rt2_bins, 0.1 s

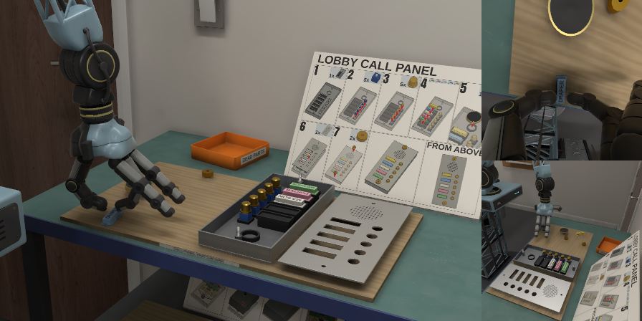R 481 -26 32, 2 -9 -100, 22 -97 9, 16, tips 0 -21 157, 30 125 157, 0 19 160, -30 125 157. Camera -432 -747 557, 84 41 -35, 44 -90 1

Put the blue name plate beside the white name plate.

0 128 128 126 128 128 128 228 128 128 128 128 128 128 128 128 128 128 128 128
